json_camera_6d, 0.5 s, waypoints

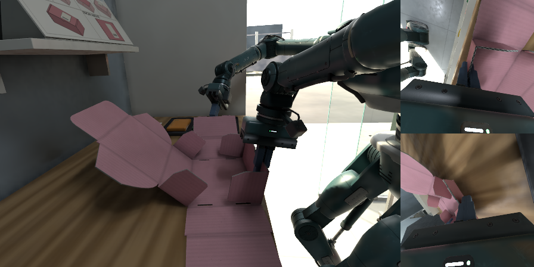R 41 -42 799, -25 92 -30, 38 38 85, 0. L 133 88 520, -13 94 31, -99 -12 -3, 2. Base. Camera 303, -5 -95 -32
{"right": {"position": [0.041, -0.042, 0.799], "rotation": [-0.890, -0.099, 0.444, 0.379, 0.376, 0.845], "gripper": 0.000}, "left": {"position": [0.133, 0.088, 0.520], "rotation": [-0.014, 0.316, -0.949, -0.992, -0.124, -0.027], "gripper": 0.002}, "base": [0.000, 0.000, 0.000]}

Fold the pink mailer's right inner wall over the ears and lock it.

{"right": {"position": [0.043, -0.005, 0.843], "rotation": [-0.891, -0.104, 0.442, 0.378, 0.370, 0.849], "gripper": 0.000}, "left": {"position": [0.133, 0.089, 0.521], "rotation": [-0.022, 0.316, -0.948, -0.992, -0.123, -0.018], "gripper": 0.000}, "base": [0.000, 0.000, 0.000]}
